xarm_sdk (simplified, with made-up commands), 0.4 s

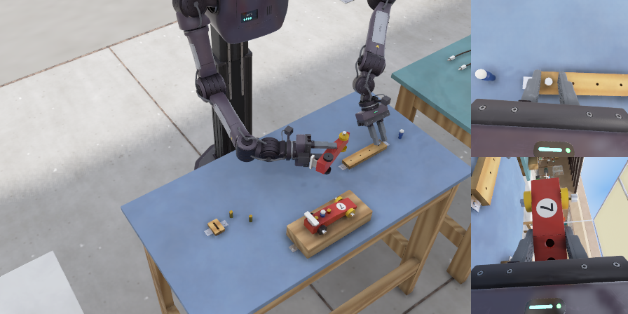R 628 20 130, 50 87 0, 0 0 100, 44. L 596 256 45, 62 4 -79, 7 -100 0, 26. Base. Camera 1576 -770 1396, -62 29 -73, 44 90 -3
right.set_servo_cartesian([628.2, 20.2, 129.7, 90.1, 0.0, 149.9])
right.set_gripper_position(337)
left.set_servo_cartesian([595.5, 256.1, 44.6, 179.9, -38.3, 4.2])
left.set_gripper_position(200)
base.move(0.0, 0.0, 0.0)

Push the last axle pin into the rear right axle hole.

right.set_servo_cartesian([627.8, 20.3, 130.2, 90.0, 0.0, 149.9])
right.set_gripper_position(260)
left.set_servo_cartesian([595.0, 256.9, 42.1, 179.9, -38.3, 4.2])
left.set_gripper_position(0)
base.move(-0.1, -0.1, 0.0)
